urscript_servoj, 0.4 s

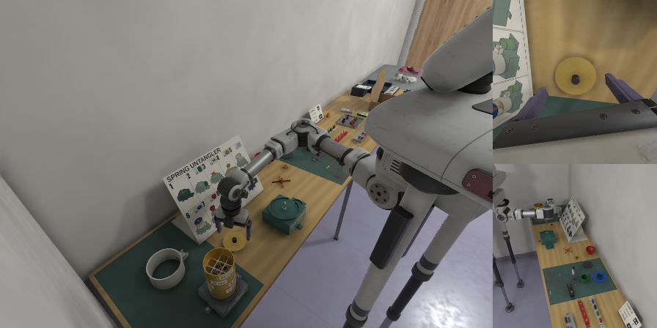R joints -1 95 -103 107 -89 76 -28, 530 387 56, 0 1 -100, -71 -71 0, 110. Torso joints 642. Base. Camera -60 595 814, 74 -35 -57, -45 -89 -4
servoj([-0.0179, 1.6530, -1.7977, 1.8615, -1.5554, 1.3238, -0.4895])
rq_move(1)
set_torso([0.642])
set_base([0.000, 0.000, 0.0000])

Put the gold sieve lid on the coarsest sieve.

servoj([-0.0199, 1.6487, -1.8039, 1.8607, -1.5628, 1.3186, -0.4868])
